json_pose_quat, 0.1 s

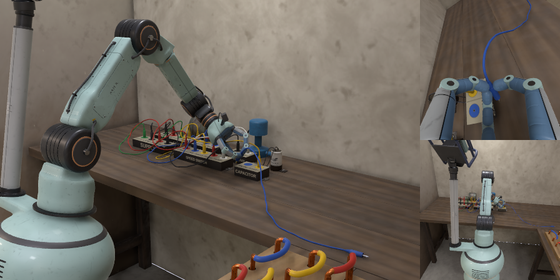R 487 -175 87, 6 -80 -60, -58 47 -67, 6, tips 0 -10 130, 11 8 132, -10 0 130. Base. Camera -723 -1104 560, 72 64 -26, 66 -75 -1
{"arm": {"position": [0.487, -0.175, 0.087], "rotation": [0.110, 0.285, -0.849, 0.432], "gripper": 0.006, "thumb": [0.000, -0.010, 0.130], "index": [0.011, 0.008, 0.132], "middle": [-0.010, 0.000, 0.130]}, "base": [0.000, 0.000, 0.000]}

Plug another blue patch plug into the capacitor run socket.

{"arm": {"position": [0.531, -0.176, 0.081], "rotation": [0.107, 0.286, -0.846, 0.437], "gripper": 0.000, "thumb": [0.000, -0.004, 0.127], "index": [-0.001, -0.001, 0.123], "middle": [0.001, -0.001, 0.123]}}
